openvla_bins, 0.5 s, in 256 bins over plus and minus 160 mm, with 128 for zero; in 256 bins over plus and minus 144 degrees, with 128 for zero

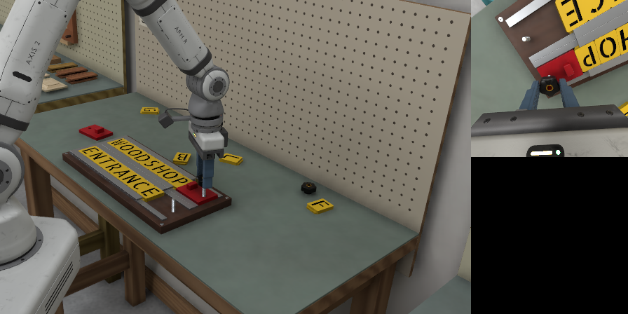R -68 46 1222, -5 89 44, -33 -43 84, 35. Base. Camera 651, 6 -90 -43

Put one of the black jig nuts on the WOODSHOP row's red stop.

128 134 131 128 128 128 60 128 128 128
